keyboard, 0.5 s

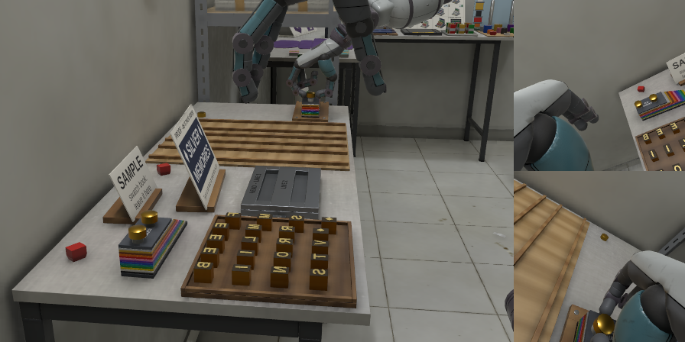R 150 350 1587, -1 100 0, -95 -1 30, 12, tips 23 34 133, 26 80 135, 9 54 80. L 62 123 644, 0 100 0, 100 0 5, 119, tips 22 14 152, 30 -130 154, 6 -130 154. Base. Camera 415, 0 34 94, 100 0 0

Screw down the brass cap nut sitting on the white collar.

R> a3 i1 q31 z2 thumb 1 2 0 index 0 0 1 middle 0 0 9
